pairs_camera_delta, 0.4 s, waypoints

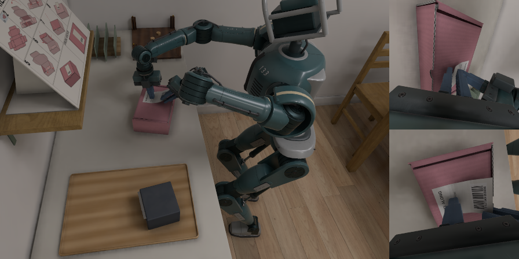R -191 -152 1288, 9 68 73, 99 0 -12, 0. L -128 -132 1249, -74 35 57, -65 -59 -48, 10. Base. Camera 953, 6 -67 -74

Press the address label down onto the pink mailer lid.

R: position x=+0 y=+4 z=+4 rotation rx=-0.2 ry=+0.2 rz=-0.3 grip=+1 | L: position x=-1 y=+38 z=-58 rotation rx=-2.2 ry=+11.9 rz=+10.1 | base forward=+0 left=+0 turn_left=+0.0
